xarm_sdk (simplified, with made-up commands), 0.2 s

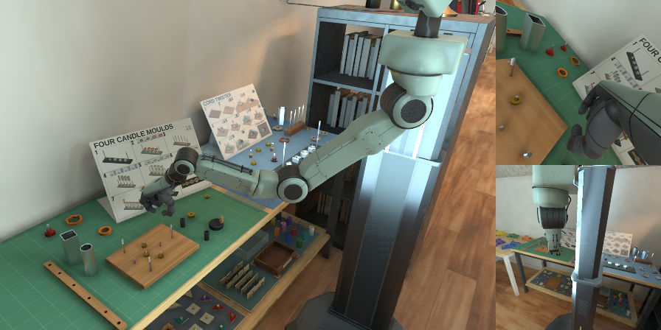R 452 -649 55, -7 1 -100, 20 -98 -2, 13, tips 22 33 129, 23 79 131, 8 52 89, -13 48 80. Base. Camera 1165 164 821, -74 -47 -47, -55 83 3
arm.set_servo_cartesian([452.0, -649.1, 55.5, -178.7, 3.9, 11.6])
arm.set_gripper_position(98)
arm.move_thumb(22.2, 33.3, 128.6)
arm.move_index(23.1, 79.2, 130.6)
arm.move_middle(8.2, 52.2, 89.1)
arm.move_ring(-13.5, 48.5, 79.8)
base.move(0.0, 0.0, 0.0)

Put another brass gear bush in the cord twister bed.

arm.set_servo_cartesian([398.9, -649.5, 55.1, -178.8, 3.2, 11.6])
arm.set_gripper_position(99)
arm.move_thumb(22.3, 32.9, 128.6)
arm.move_index(22.7, 79.1, 130.6)
arm.move_middle(8.2, 52.6, 88.8)
arm.move_ring(-13.5, 48.5, 79.9)
